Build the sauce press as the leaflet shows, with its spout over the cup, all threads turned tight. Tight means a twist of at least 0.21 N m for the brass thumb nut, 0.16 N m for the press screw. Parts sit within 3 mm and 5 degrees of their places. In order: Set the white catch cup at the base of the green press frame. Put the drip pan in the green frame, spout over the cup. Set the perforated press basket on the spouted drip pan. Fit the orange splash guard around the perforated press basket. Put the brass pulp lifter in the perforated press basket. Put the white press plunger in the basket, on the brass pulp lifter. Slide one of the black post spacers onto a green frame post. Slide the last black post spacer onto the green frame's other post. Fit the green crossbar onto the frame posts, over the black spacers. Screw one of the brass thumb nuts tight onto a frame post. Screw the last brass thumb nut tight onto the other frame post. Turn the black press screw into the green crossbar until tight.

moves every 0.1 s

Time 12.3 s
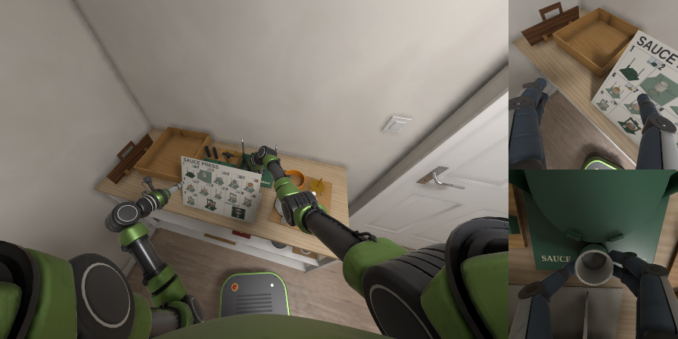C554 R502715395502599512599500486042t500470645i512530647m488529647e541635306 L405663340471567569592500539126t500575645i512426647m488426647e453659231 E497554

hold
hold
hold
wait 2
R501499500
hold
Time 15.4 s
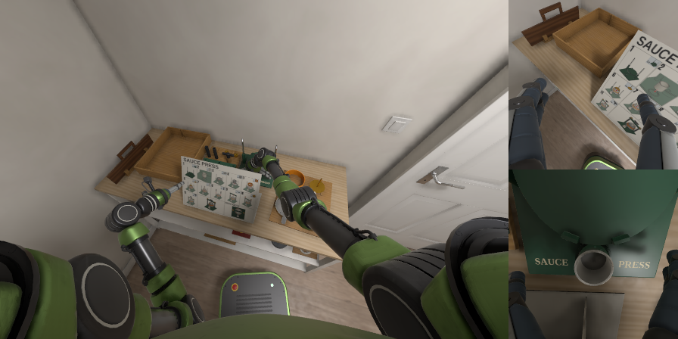C554 R502719395503599511599498487126t500400629i512601630m488601630e540632309 L405663340471567569592500539126t500575645i512426647m488426647e453659231 E497554

R500487499t500512508i500488507m500488507
R501475499t500513509i500487508m500487508
R505468497501499500500t500511508i500488508m500488508
R513466493501498501500m500494504
R528468485503494501500t500505504i500495504m500495504
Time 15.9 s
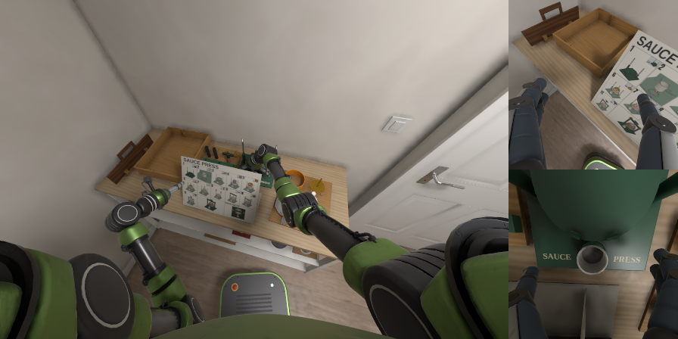C554 R503710395503599512599499487126t500414639i512587639m488586639e542637304 L405663340471567569592500539126t500575645i512426647m488426647e453659231 E497554

R542468478505491502500t500502501i500498501m500499501
R552468471506488502500t500507503i500495502m500495502
R556467468507487501500t500501501i500497502m500497502
R555466464507487501500
R553467460508487501500
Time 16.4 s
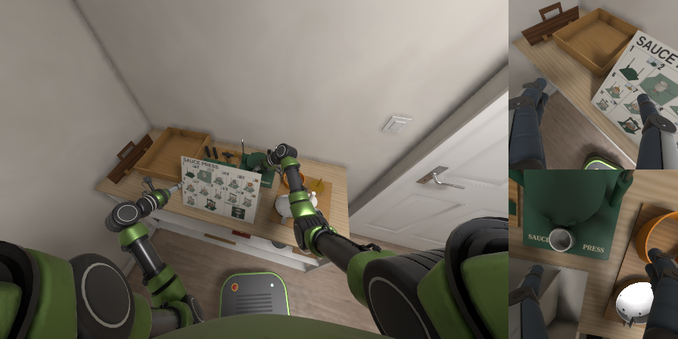C554 R522697385498598521600501502126t500417641i512582642m488582642e552649288 L405663340471567569592500538126t500575645i512426647m488426647e453659232 E497554

R548472452510487501500
R543479445511486501500
R538490438512485502500
R535500436512484502500
R534510437511485502500
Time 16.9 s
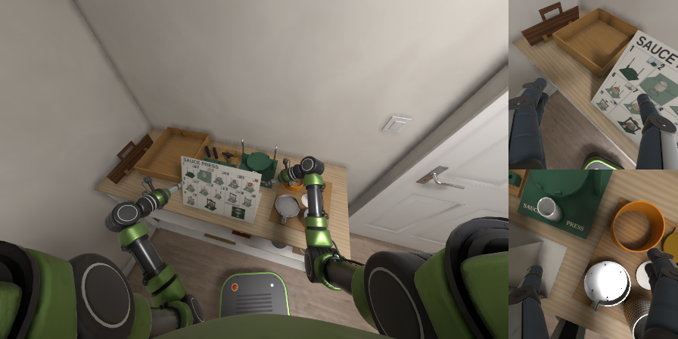C554 R540689364490593535597502522126t500417641i512582642m488582642e558658264 L405663340471567569592500538126t500575645i512426647m488426647e453659232 E497554

R531515442510487502500
R526515452508489501500
R520512463506492501500
R512508478504495500500
R506504488
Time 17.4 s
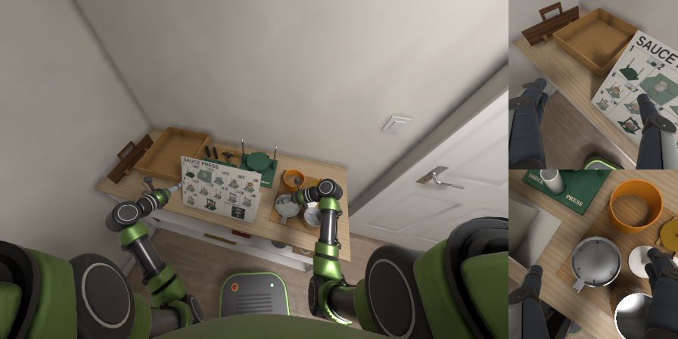C554 R550695346483588543593500537126t500417641i512582642m488582642e557660245 L405663340471567569592500539126t500575645i512426647m488426647e453659232 E497554

hold
R501500498500500500500
hold
hold
R500501499 L500501498
R500507499e500508501 L500507499e500508500
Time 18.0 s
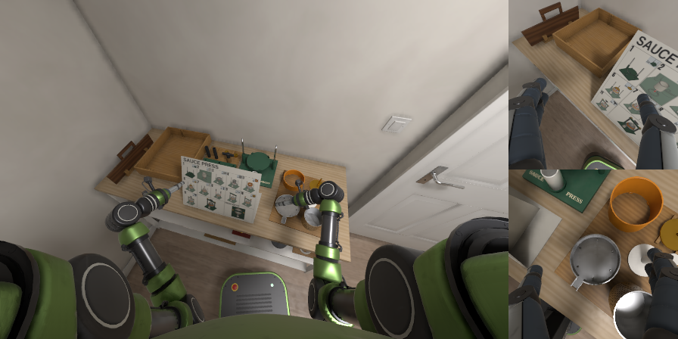C554 R550695345482588544593500537126t500417641i512582642m488582642e557660244 L405663340471567569592500539126t500575645i512426647m488426647e453659232 E497554

R500516499e500517501 L500517499e500517500
R500526499e500525500 L500526499e500525500
R500532500e500528500 L500532499e501528499
R500533500e500528500 L500533499e501528499
R500530499e500528500 L500530499e501528499
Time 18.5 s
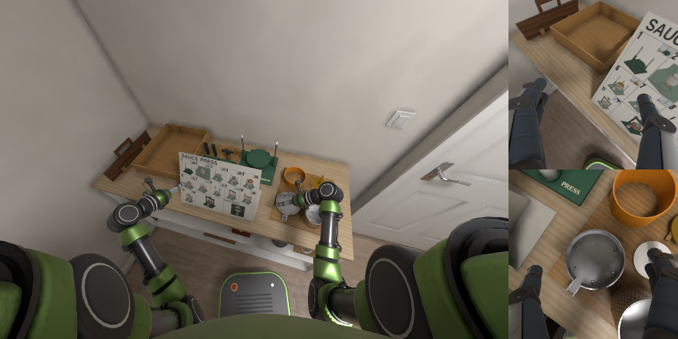C554 R550697345483588544593500537126t500417641i512582642m488582642e557660244 L405665340471567568592500538126t500575645i512426647m488426647e453659232 E497554

R500527499e500528500 L500527499e500528500
R500525498e500528500 L501524499e499528501
R500519499e500526501 L501518499e498527503
L500510499
hold
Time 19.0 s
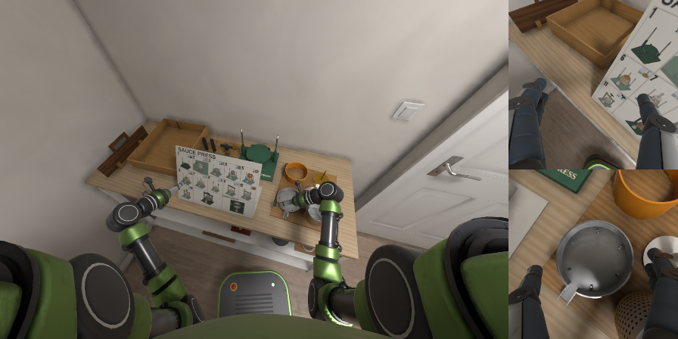C554 R550695345482588543593500537126t500417641i512582642m488582642e557660244 L405663340471567569592500539126t500575645i512426647m488426647e453659232 E497554

hold
hold
R501509499
R501517499
R501523499
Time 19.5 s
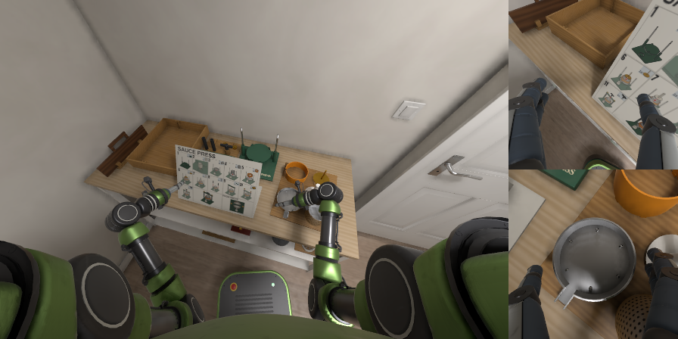C554 R550698345482588544593500537126t500417641i512582642m488582642e557660244 L405663340471567569592500539126t500575645i512426647m488426647e453659232 E497554

R500522499
R500516499
hold
hold
hold
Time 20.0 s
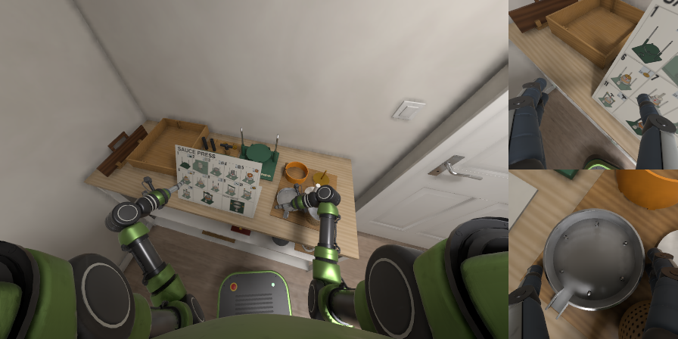C554 R550703345482588544593500537126t500417641i512582642m488582642e557660243 L405663340471567569592500539126t500575645i512426647m488426647e453659232 E497554

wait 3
Rt500510504i500494503m500494503
hold
Rt500508503i500494503m500494503
Rt500498499i500495502m500495502
Ri500501500m500496502
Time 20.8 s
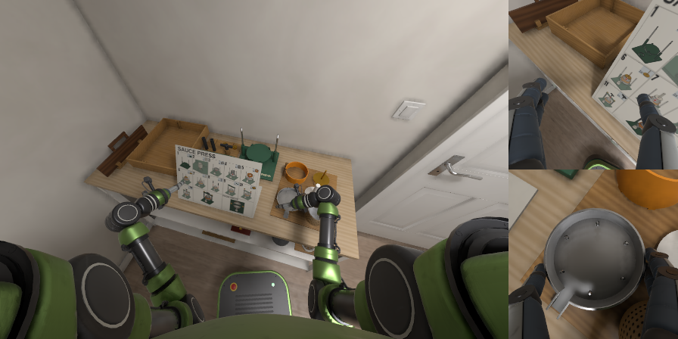C554 R550703345483588544593500537126t500423644i512577645m488575646e557660243 L405663340471567569592500539126t500575645i512426647m488426647e453659232 E497554

hold
Rt500497499m500493501
Rm500494500
Rt500499500i500497501m500499500
Rt500510504i500490504m500494503
Rt500520507i500482506m500486505
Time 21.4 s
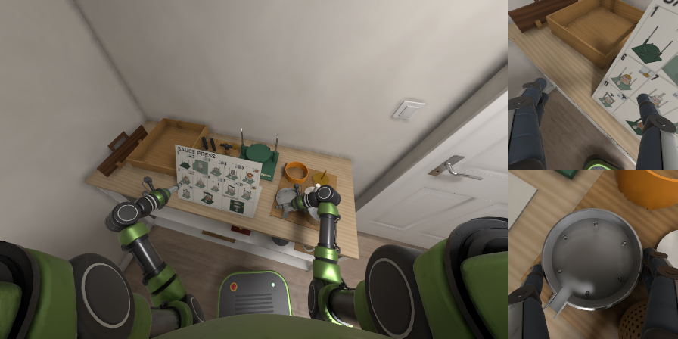C554 R550703345482588544593500537126t500421643i512576646m488571647e557660243 L405663340471567569592500539126t500575645i512426647m488426647e453659232 E497554

Rt500529508i500477507m500478505
R499493500t500526507m500478504
R498480502t500528507i500476505m500475503
R494466510500499500500t500527507
R487456521500497500500
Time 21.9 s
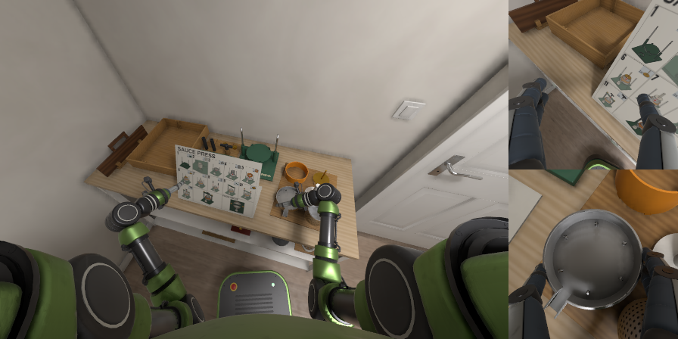C554 R549699346483588543593500538126t500425645i512573646m488569647e557660244 L405663340471567568592500539126t500575645i512426647m488426647e453659232 E497554

R481451533
R477451542500497500500
R478452548
R481454551501500501500
R481455553501500501500
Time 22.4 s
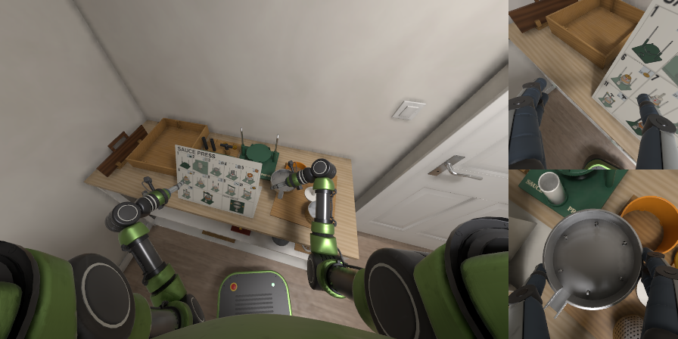C554 R541680363482589543592500540126t500425645i512573646m488569647e559658264 L405663340471567568592500539126t500575645i512426647m488426647e453659232 E497554

R478458553501499501500
R471463552500496500500
R461470549500492500500
R453478546500488500500
R447486544501486500500
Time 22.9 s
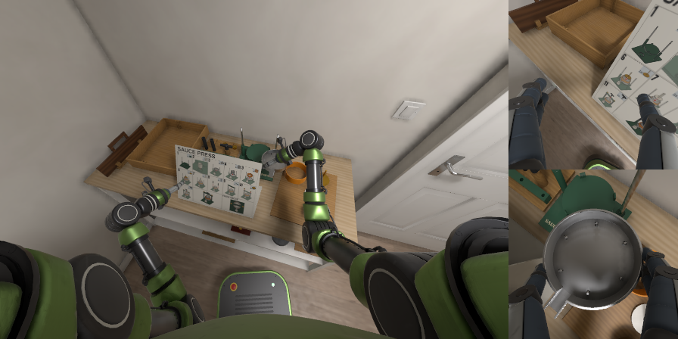C554 R528667384478589541588500547126t500425645i512573646m488569647e557649289 L405663340471567568592500539126t500575645i512426647m488426647e453659232 E497554

R445494543501486500500
R446501544501487500500
R455509546
R469518549501499501500
R487527549501507501500
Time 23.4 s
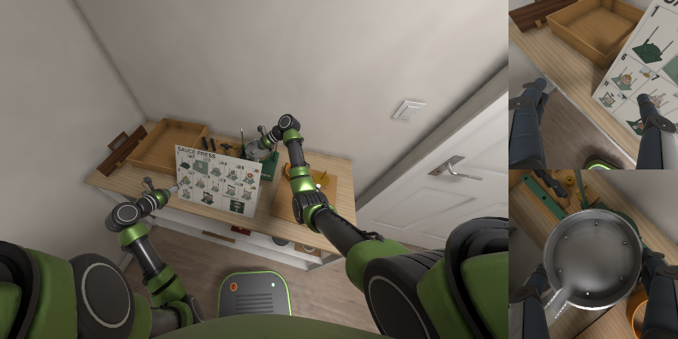C554 R508668403473589537581500559126t500425645i512573646m488569647e549634308 L405663340471567568592500539126t500575645i512426647m488426647e453659231 E497554

R503535547501514500500
R512539539501516500500
R514538526501513500500
R511530513501508500500
R507518505
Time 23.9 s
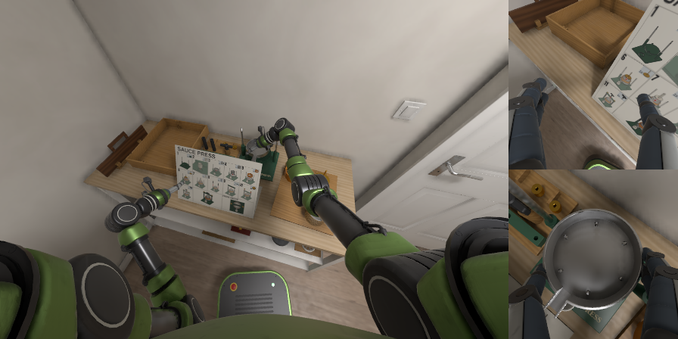C554 R510683418479589541589500545126t500425645i512573646m488569647e548625317 L405663340471567568592500539126t500575645i512426647m488426647e453659231 E497554

R504508500501502500500
R502501499
Rt500526507m500474504
hold
hold
R501499498501500501500
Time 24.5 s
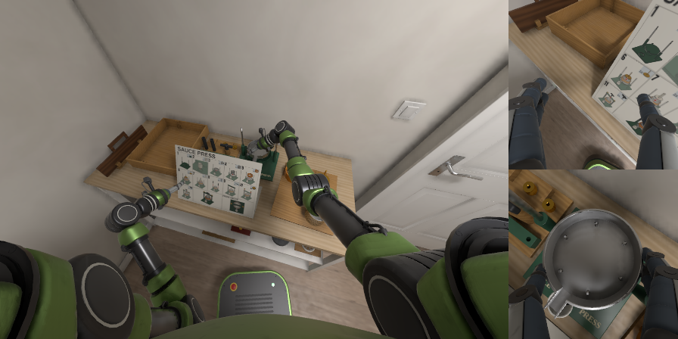C554 R511685418480588542590500544126t500425645i512573646m488569647e549625317 L405663340471567568592500539126t500575645i512426647m488426647e453659231 E497554

R502500498503500501500
R502501498504500502500
R502502498
R502504498503500501500
R501507498
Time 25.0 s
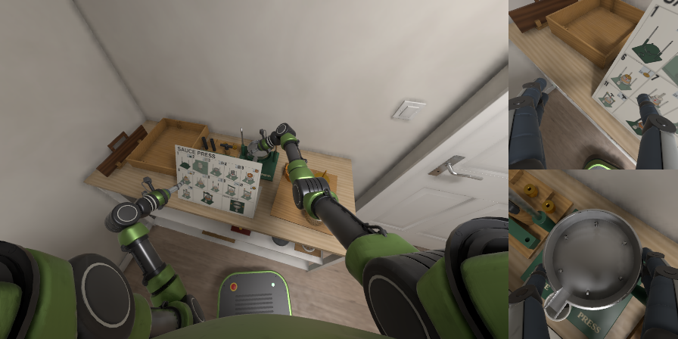C554 R511686418478586546590500544126t500425645i512573646m488569647e549627315 L405663340471567569592500539126t500575645i512426647m488426647e453659231 E497554

R501510498
R500510498
hold
hold
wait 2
R500501499500500500500t500513504i500489503m500487503
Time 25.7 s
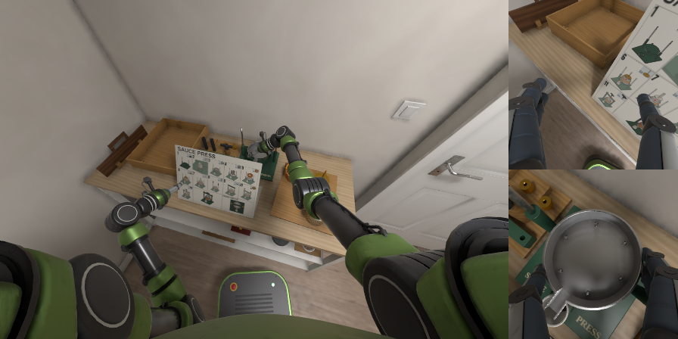C554 R511690418478586546590500544126t500425645i512573646m488569647e549627315 L405663340471567569592500539126t500575645i512426647m488426647e453659231 E497554

Rt500501500i500500501m500500501
Rt500499500i500501500m500502500
Rt500498499i500502499m500503500
Rt500497499i500502499m500503500
Rt500493496i500507496m500509496
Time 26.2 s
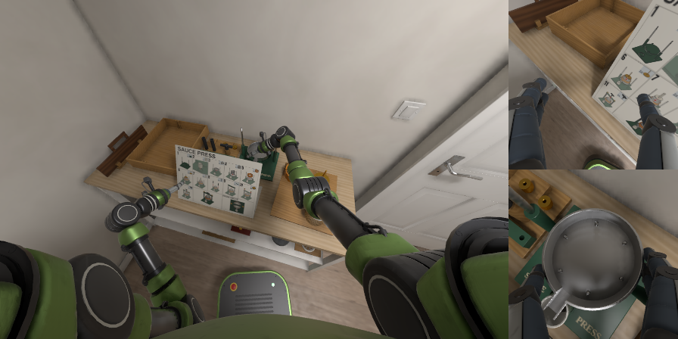C554 R511690418478586546590500544126t500421643i512576645m488573647e549627316 L405663340471567569592500539126t500575645i512426647m488426647e453659232 E497554

Ri500507496m500511494
Rt500497498i500505497m500509495
Rm500504498
Rt500501501m500500501
R501494499i500500501m500499501
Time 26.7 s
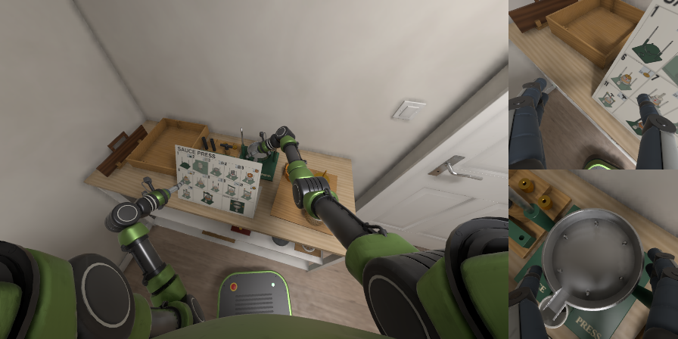C554 R511690418478586546590500544126t500417641i512582642m488583642e549627316 L405663340471567569592500539126t500575645i512426647m488426647e453659231 E497554

R501486499
R501479499
R500477499i500499500
R500481498
R500488498
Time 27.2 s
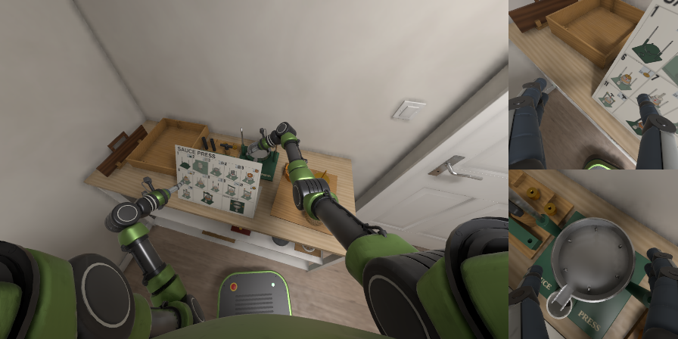C554 R511683419478586546590500544126t500417641i512581643m488582643e549628315 L405663340471567569592500539126t500575645i512426647m488426647e453659231 E497554

hold
hold
hold
R493491491501502501500t500506503i500496502m500494503
R486484482503504502500t500514504i500488504m500486504
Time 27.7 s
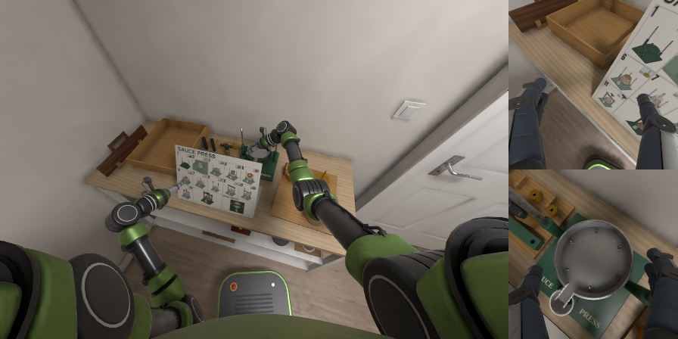C554 R511682418478586546590500543126t500418642i512581642m488581643e549629314 L405663340471567568592500539126t500575645i512426647m488426647e453659231 E497554

R487480471504507502500
R495482463505510502500t500509502i500491503m500490502
R511491455506513502500t500504501i500495502m500497501
R527500451506516501500t500507502i500493502m500495502
R541507449506517500500t500503500i500496500m500497500
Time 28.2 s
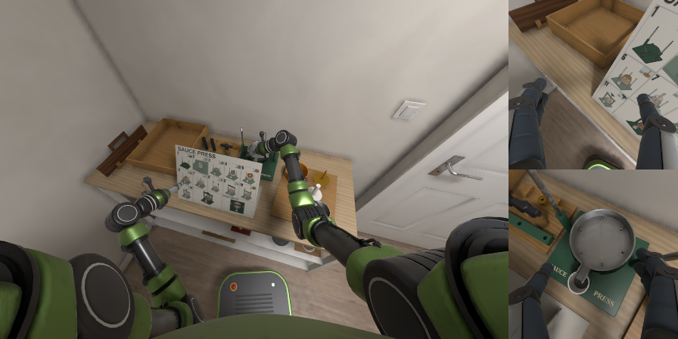C554 R511677404483582555596500530118t500432646i512568647m488567647e550645294 L405663340471567569592500539126t500575645i512426647m488426647e453659232 E497554

R548511449505518499500t500505501i500496501m500496501
R549513449505518498500t500513502i500491502m500490502
R549513448504519498500t500502500i500499500m500499500
R547511446504520497500t500506500i500495500m500496500
R544508444504521497500t500492498i500504498m500505498
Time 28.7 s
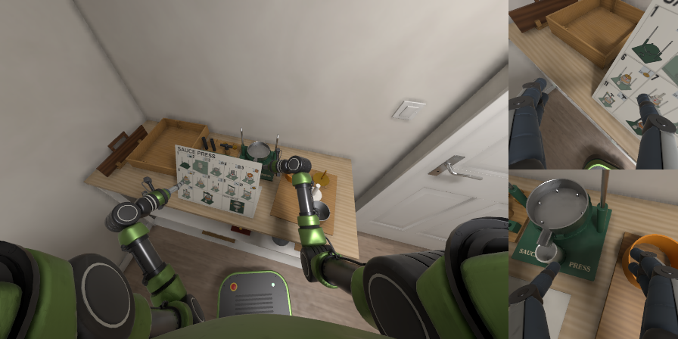C554 R531682383500578562600497504103t500441647i512561648m488560648e555657266 L405663340471567569592500539126t500575645i512426647m488426647e453659232 E497554

R538503441505523497500
R531499439505524498500i500505499
R525494439505524498500
R521492439505524498500
R519490441505524498500m500501500
